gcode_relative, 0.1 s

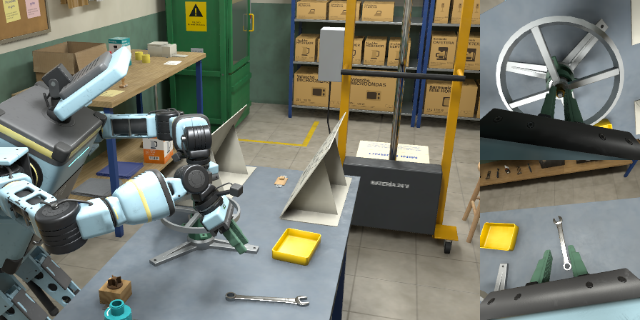R 695 -316 161, 58 0 -82, 0 -100 0, 32. L 542 -41 132, 0 0 -100, 70 72 0, 16. Base. Camera 816 -1514 847, -10 93 -36, 99 10 0

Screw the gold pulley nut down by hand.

T2 G91 G1 X0.0 Y0.0 Z0.0 A0.1 B0.0 C-0.4 S0.0
